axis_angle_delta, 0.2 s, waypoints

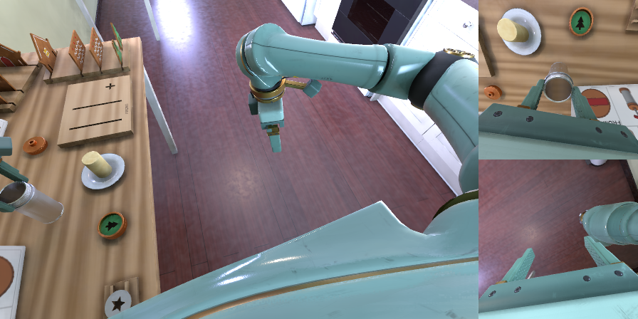R 404 -241 152, -8 -22 -97, -92 40 -1, 98. L 449 331 160, 1 1 -100, -95 32 -1, 53. Base. Camera 103 -26 588, 49 -20 -85, -37 -93 0

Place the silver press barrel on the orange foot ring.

right position: 2.3 3.4 0.1; rotation: -0.29 0.07 0.95 16.6; gripper: 9.6
left position: -3.8 -4.5 0.0; rotation: -0.03 0.08 -1.00 8.4; gripper: 4.4
base: 0.0 0.0 0.0
